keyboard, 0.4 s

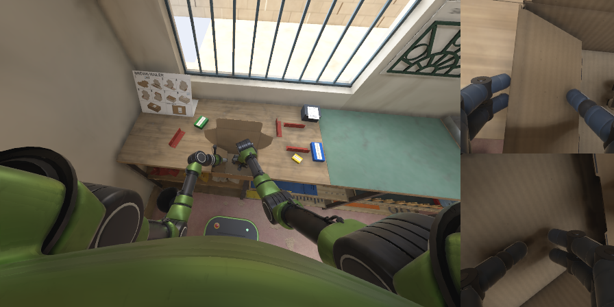R 49 923 419, -37 91 19, -81 -42 41, 21, tips 0 -19 144, 12 19 147, -12 19 146. L -80 885 434, 6 87 48, 99 -1 -12, 58, tips 0 40 146, 12 -36 146, -12 -36 146. Base. Camera 949, 0 88 47, 100 0 0

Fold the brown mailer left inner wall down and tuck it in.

R> z32 L> a3 f16 i1 q1 j1 x7 thumb 0 2 -1 index 0 6 0 middle 0 6 0
